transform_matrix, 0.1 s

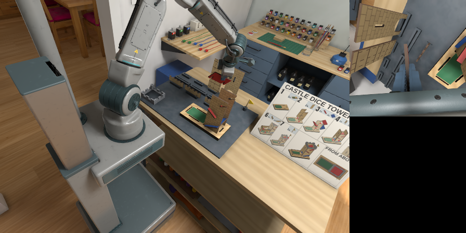R 583 -80 229, 33 23 -91, -70 -59 -40, 5. Base. Camera -187 -489 754, 52 48 -71, 73 -67 9
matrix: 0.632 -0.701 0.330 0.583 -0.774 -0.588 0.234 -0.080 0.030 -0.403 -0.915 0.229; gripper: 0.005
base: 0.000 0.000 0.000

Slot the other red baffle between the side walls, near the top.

matrix: 0.772 -0.506 0.386 0.572 -0.636 -0.627 0.450 -0.124 0.015 -0.592 -0.806 0.253; gripper: 0.000
